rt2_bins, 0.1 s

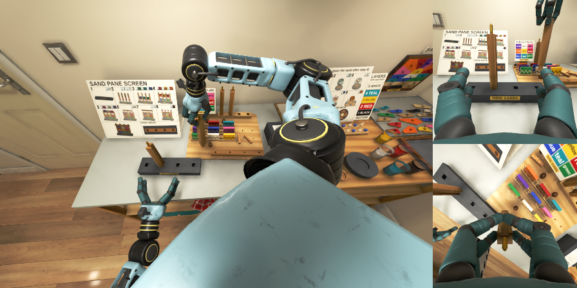R 424 -306 251, 14 -1 -99, -3 -100 1, 0, tips 19 -8 127, 19 4 125, -19 18 131, -19 -18 130. L 399 -54 109, 65 -75 8, -76 -65 0, 112, tips 19 66 131, 19 -66 131, -19 -66 131, -19 66 131. Base. Head -49 55. Camera 100 -55 659, 38 -43 -82, -75 -66 0

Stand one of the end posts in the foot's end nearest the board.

0 125 141 125 128 128 151 255 128 128 128 128 128 128 128 128 128 128 128 128 128 128 128 128 128 128 0 128 128 128 128 128 128 128 128 128 128 128 128 128 128 128 128 128
